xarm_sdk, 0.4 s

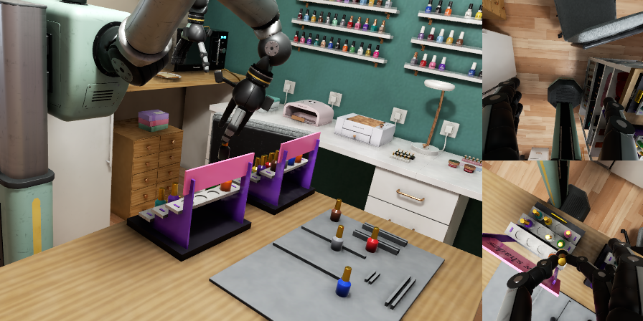R 198 -430 1092, -19 28 -94, 83 56 0, 8, tips 0 -15 144, 23 78 145, 0 11 147, -23 77 145. L 585 79 1158, 0 0 -100, 0 -100 0, 126, tips 0 76 145, 23 -74 147, 0 -74 147, -23 -74 147. Base. Camera -591 -1035 1397, 77 54 -34, 61 -78 14
right.set_servo_cartesian([197.5, -429.9, 1091.8, -179.9, -20.0, 124.3])
right.set_gripper_position(54)
right.move_thumb(0.0, -14.5, 144.4)
right.move_index(23.0, 77.5, 144.8)
right.move_middle(0.0, 11.2, 146.6)
right.move_ring(-23.0, 77.3, 144.7)
left.set_servo_cartesian([585.1, 78.8, 1157.8, -179.9, 0.1, 0.0])
left.set_gripper_position(850)
left.move_thumb(0.0, 75.7, 144.9)
left.move_index(23.0, -74.0, 146.6)
left.move_middle(0.0, -74.0, 146.6)
left.move_ring(-23.0, -74.0, 146.6)
base.move(0.0, 0.0, 0.0)

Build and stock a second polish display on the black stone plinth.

right.set_servo_cartesian([199.1, -431.7, 1091.1, -179.9, -20.1, 124.3])
right.set_gripper_position(0)
right.move_thumb(0.0, -2.7, 139.2)
right.move_index(23.0, 77.6, 144.7)
right.move_middle(0.0, -7.8, 137.6)
right.move_ring(-23.0, 77.4, 144.6)
left.set_servo_cartesian([586.9, 77.0, 1157.2, -179.8, 0.2, 0.0])
base.move(-13.6, 13.6, 0.0)
